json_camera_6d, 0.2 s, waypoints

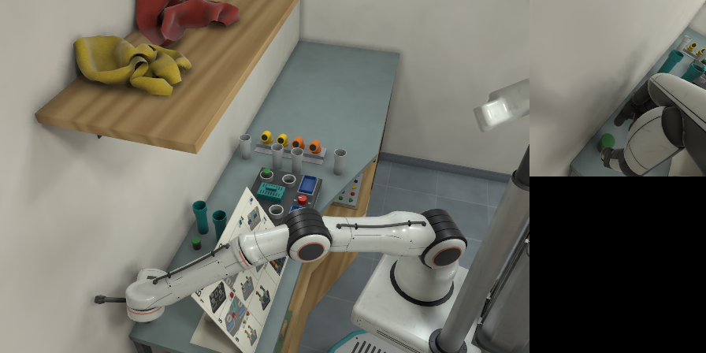R -355 383 1378, -22 71 67, 4 -68 74, 25, tips 21 34 176, 22 99 178, 9 62 105, -14 57 93, -30 55 85. Base. Camera 1283, -2 -74 -67
{"arm": {"position": [-0.355, 0.383, 1.378], "rotation": [-0.975, -0.189, -0.115, 0.044, -0.676, 0.736], "gripper": 0.025, "thumb": [0.021, 0.034, 0.176], "index": [0.022, 0.099, 0.178], "middle": [0.009, 0.062, 0.105], "ring": [-0.014, 0.057, 0.093], "little": [-0.030, 0.055, 0.085]}, "base": [0.000, 0.000, 0.000]}

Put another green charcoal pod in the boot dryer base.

{"arm": {"position": [-0.356, 0.391, 1.387], "rotation": [-0.976, -0.190, -0.109, 0.049, -0.673, 0.738], "gripper": 0.025, "thumb": [0.021, 0.035, 0.176], "index": [0.021, 0.100, 0.177], "middle": [0.008, 0.062, 0.104], "ring": [-0.014, 0.057, 0.093], "little": [-0.030, 0.056, 0.084]}, "base": [0.000, 0.000, 0.000]}
